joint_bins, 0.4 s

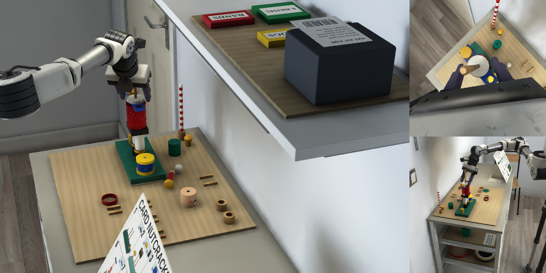R joints 70 102 -86 117 -71 59 -15, 722 12 232, 25 43 -87, 86 -52 0, 62. Torso joints 677. Base. Camera 351 -1685 1044, 28 83 -48, 95 -32 -1

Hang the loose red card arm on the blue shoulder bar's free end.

128 130 131 127 131 130 128 145 128 128 128 128
